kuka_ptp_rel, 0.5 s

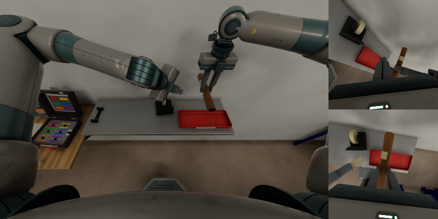R joints 103 43 -89 115 -78 94 -109, 538 -202 1150, 0 0 -100, 1 -100 0, 27. L joints 102 25 -98 133 52 -61 -11, 527 -75 1147, 48 -53 -70, 52 -47 71, 2. Torso joints 788. Base. Head 0 52. Camera 133 -1 1507, 62 0 -79, 0 -100 0

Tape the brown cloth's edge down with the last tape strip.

R: GRIP(0.0)
L: PTP_REL {A1 5.45, A2 3.92, A3 -2.87, A4 -4.23, A5 17.39, A6 20.30, A7 -29.63}
L: GRIP(0.0)
